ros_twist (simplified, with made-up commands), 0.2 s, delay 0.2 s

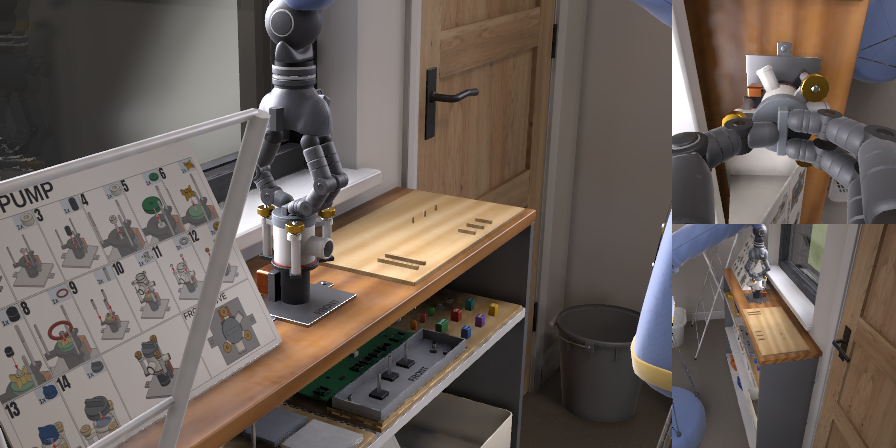R 640 208 1001, -2 4 -100, -100 -3 2, 5, tips 0 -15 157, 15 11 158, -15 12 159. Camera -175 1274 1427, 54 -78 -32, -82 -57 0

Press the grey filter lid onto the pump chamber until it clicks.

twist: {linear: {x: -0.002, y: -0.002, z: 0.019}, angular: {x: -0.02, y: 0.00, z: 0.00}}
gripper: {position: 0.000}
thumb: {thumb_x: 0.000, thumb_y: 0.000, thumb_z: 0.000}
index: {index_x: 0.000, index_y: 0.000, index_z: 0.000}
middle: {middle_x: 0.000, middle_y: 0.000, middle_z: 0.000}
